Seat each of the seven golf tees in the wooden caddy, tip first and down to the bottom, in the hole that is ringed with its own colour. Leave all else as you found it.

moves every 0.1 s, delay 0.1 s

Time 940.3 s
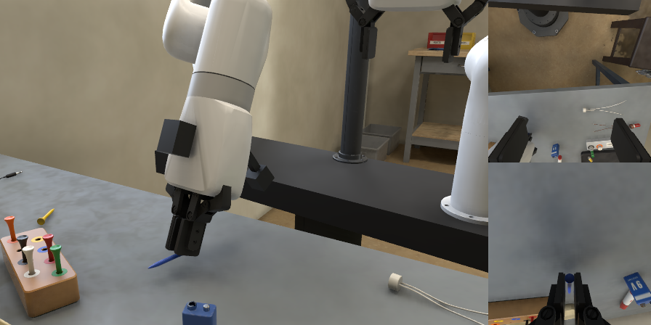C518 R485560358475590463556483419010e502470480 L555512385500600500582500442089e658464407

R481488502481531487500e512493510
R482491503481529486500
R481491502481529486500
R481492502481529485500
R482493502481528484500
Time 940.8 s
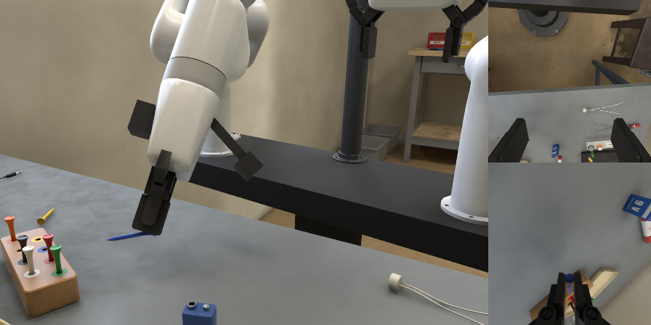C518 R476555359473582450506449414010e506468483 L555512385500600500582500442089e658464407

R481493502481527482500
R481494501481526481500
R481493501480526481500
R482494501480525480500
R483495501480524479500
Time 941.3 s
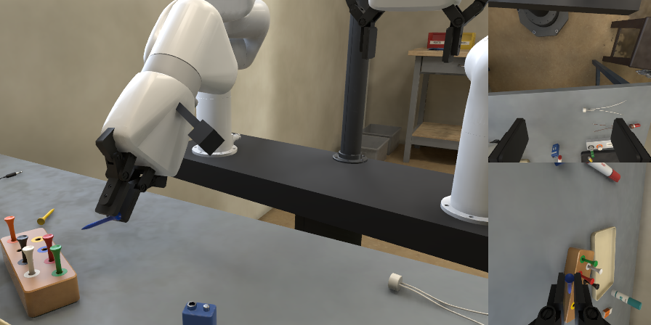C518 R467551360470572437449432447010e508468485 L555512385500600500582500442089e658464407

R482495500480523478500
R484496499480522478500
R485496499480521477500
R486496499480520476500
R484495498480519476500
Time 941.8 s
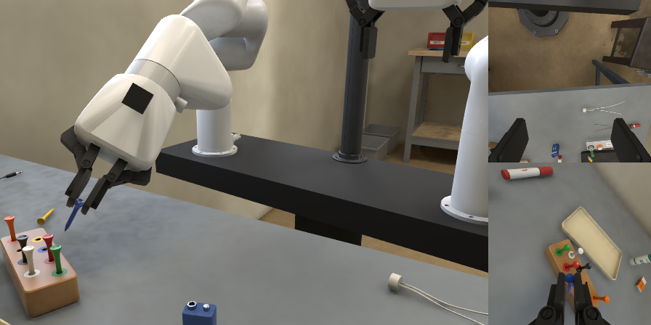C518 R458548361468559426413450498010e501467482 L555512385500600500582500442089e658464407

R485496497481517477500
R487497498483513480500
R489499498486510483500
R490502499491507488500
R494503498494504493500
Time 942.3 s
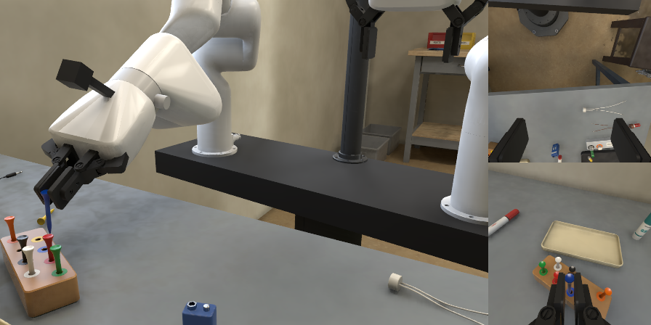C518 R451546360466547419407492535010e486468479 L555512385500600500582500442089e658464407

R497501499497502497500
R499502500499500499500
hold
hold
R499504500
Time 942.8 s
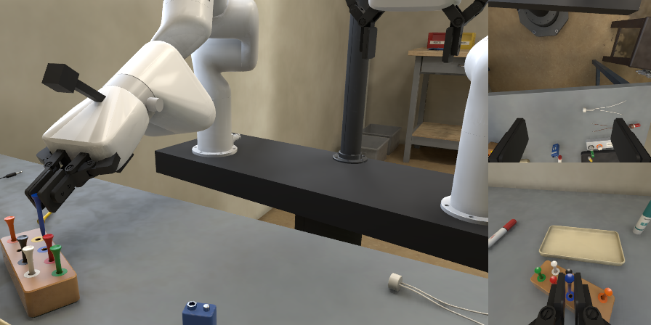C518 R449547360466545417408500538010e483470478 L555512385500600500582500442089e658464407

R499508501
R499511501501500501500
R500510500
R501511499
R500512500
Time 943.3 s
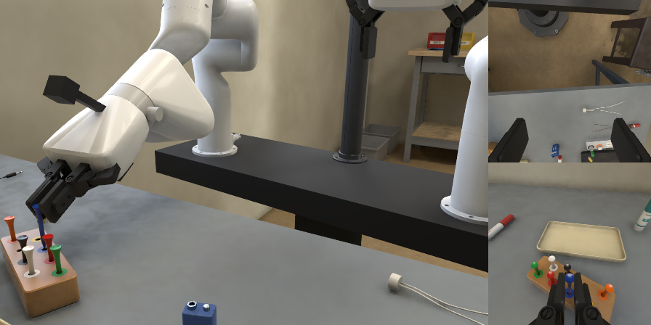C518 R449551360466545418407499538010e483471476 L555512385500600500582500442089e658464407

R500511500
R500509500
R500508500
R500506500499500500510
R499502499499500500507
